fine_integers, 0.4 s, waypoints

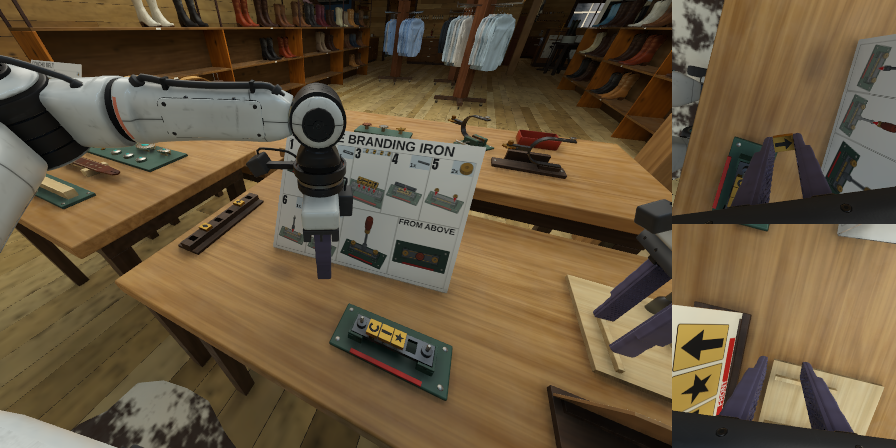R 450 -309 98, 0 0 -100, 100 -5 0, 45. L 430 140 103, 0 0 -100, 94 34 1, 26. Base. Head 18 39. Camera 151 27 442, 74 24 -63, 31 -95 0
44985,-30912,9837,-22719,-21680,51,4546,43048,13967,10298,18059,25678,76,2609,0,0,0,3138,6803

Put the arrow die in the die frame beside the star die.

44996,-30929,9870,-22715,-21674,34,4546,38293,883,8897,22901,21448,-21,1823,11,-12,-2,3131,6804
